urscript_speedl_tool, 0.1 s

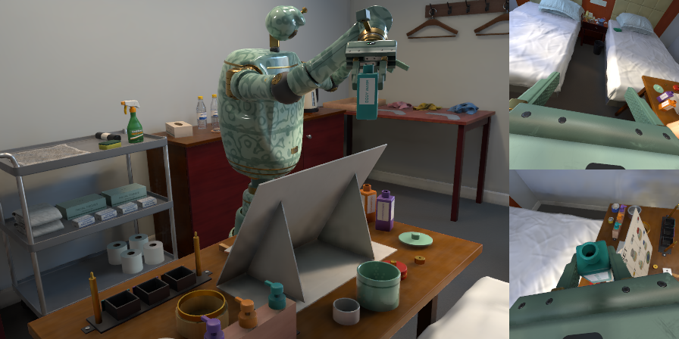R 245 85 984, -24 61 -76, -95 0 30, 43. L 586 105 1858, 62 41 -67, -74 0 -68, 110. Base. Camera 534, -1 27 96, 100 4 0

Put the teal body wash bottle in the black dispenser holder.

speedl(in_tool([0.000, 0.000, 0.000, 0.00, 0.00, 0.00]), a=5) # right
rq_move(169) # right
speedl(in_tool([0.000, 0.000, 0.000, 0.00, 0.00, 0.00]), a=5) # left
rq_move(0) # left
set_base([-0.151, -0.175, 0.00])
